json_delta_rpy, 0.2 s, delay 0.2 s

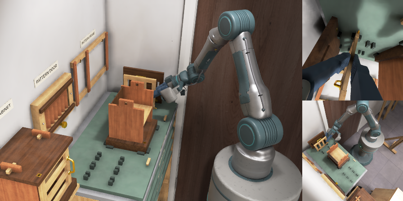R 620 -118 107, 72 34 -61, -42 91 0, 8. Base. Camera -259 1067 967, 51 -68 -52, -78 -62 5

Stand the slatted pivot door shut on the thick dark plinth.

{"arm": {"position": {"x": -0.8, "y": -0.6, "z": 19.6}, "rotation": {"roll": 0.1, "pitch": 0.1, "yaw": -0.2}, "grip": 0.00}}
